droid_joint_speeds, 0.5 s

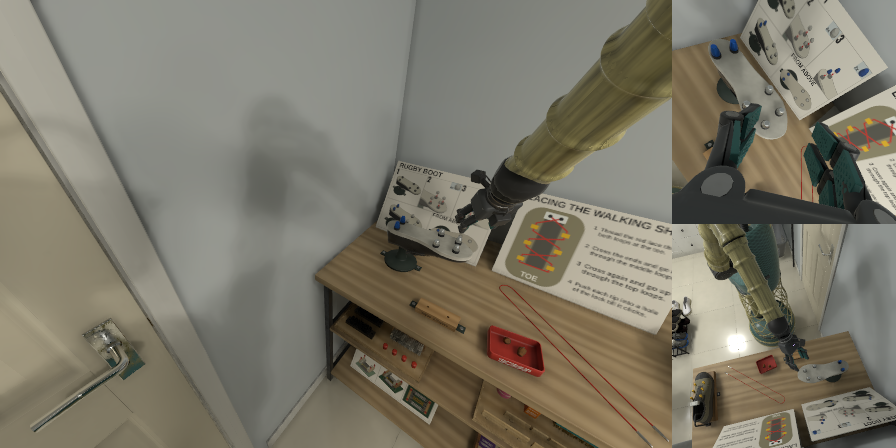R joints 154 -6 5 112 25 -6 140, 811 -126 285, 59 7 -81, 34 -93 17, 68. Torso joints 606. Camera 133 30 673, 78 28 -56, 34 -94 0

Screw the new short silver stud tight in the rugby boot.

[0.06, 0.19, 0.13, 0.20, -0.03, 0.42, -0.07, 0.35, 0.000]
